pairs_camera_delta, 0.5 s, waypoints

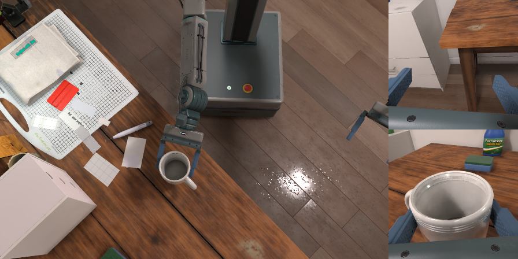R -56 114 1066, -25 97 3, -97 -25 7, 89. L 497 52 1033, -52 84 14, -74 -53 41, 110. Camera 1156, 0 -28 -96

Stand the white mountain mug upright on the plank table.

R: position x=-1 y=+5 z=+18 rotation rx=-0.1 ry=+0.0 rz=+0.0 grip=-19 | L: position x=+0 y=+0 z=+0 rotation rx=-0.1 ry=+0.0 rz=+0.0
